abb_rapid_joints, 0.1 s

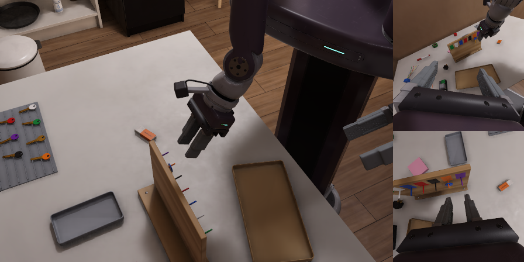R joints -31 1 94 63 103 -26 129, 413 -90 157, 44 -24 -87, -45 -89 1, 30. L joints 55 20 41 131 -90 -61 139, 311 210 291, 65 -59 -47, -76 -53 -39, 94. Torso joints 832. Base. Camera 845 267 852, -52 -40 -76, -62 79 0
T_ROB_R: MoveAbsJ [-30.6,1.0,93.6,62.6,102.7,-25.9,129.4], vmax, fine, tool0;
T_ROB_R: g_MoveTo 30.2;
T_ROB_L: MoveAbsJ [55.4,20.4,41.4,131.2,-90.4,-60.9,139.0], vmax, fine, tool0;
T_ROB_L: g_MoveTo 94.0;
Set_torso [832.2];
Set_base [0.0,0.0,0.0];

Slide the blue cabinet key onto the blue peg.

T_ROB_R: MoveAbsJ [-29.3,9.2,87.9,61.3,98.7,-25.0,132.0], vmax, fine, tool0;
T_ROB_L: MoveAbsJ [55.4,20.7,41.6,130.9,-90.2,-60.9,138.7], vmax, fine, tool0;
Set_torso [833.8];
